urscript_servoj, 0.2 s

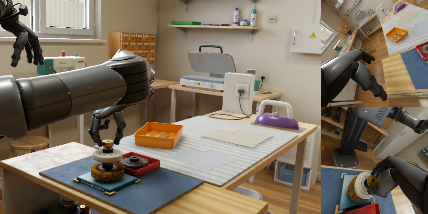R joints 87 61 -78 71 137 -97 -98, 581 -225 981, 0 0 -100, -62 78 0, 32, tips 17 18 123, 25 68 125, 6 65 125, -13 41 66. L joints 90 51 -50 99 69 -98 62, 616 75 1192, 0 0 -100, -100 0 0, 96, tips 17 13 122, 29 -106 123, 6 -107 125, -18 -107 121. Torso joints 590. Camera -351 -668 1291, 94 29 -19, 30 -95 4
servoj([1.5203, 1.0601, -1.3539, 1.2368, 2.3870, -1.6946, -1.7039]) # right
rq_move(170) # right
set_thumb([0.017, 0.018, 0.123]) # right
set_index([0.025, 0.068, 0.125]) # right
set_middle([0.006, 0.065, 0.125]) # right
set_ring([-0.013, 0.041, 0.066]) # right
servoj([1.5688, 0.8912, -0.8700, 1.7322, 1.2092, -1.7142, 1.0787]) # left
rq_move(0) # left
set_thumb([0.017, 0.013, 0.122]) # left
set_index([0.029, -0.106, 0.123]) # left
set_middle([0.006, -0.107, 0.125]) # left
set_ring([-0.018, -0.107, 0.121]) # left
set_torso([0.590])

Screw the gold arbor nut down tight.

servoj([1.5115, 1.2265, -1.3831, 1.4339, 2.4118, -1.4005, -1.3579]) # right
rq_move(213) # right
set_thumb([0.017, 0.024, 0.123]) # right
set_index([0.025, 0.065, 0.124]) # right
set_middle([0.006, 0.063, 0.123]) # right
servoj([1.5682, 0.8910, -0.8705, 1.7339, 1.2083, -1.7142, 1.0802]) # left
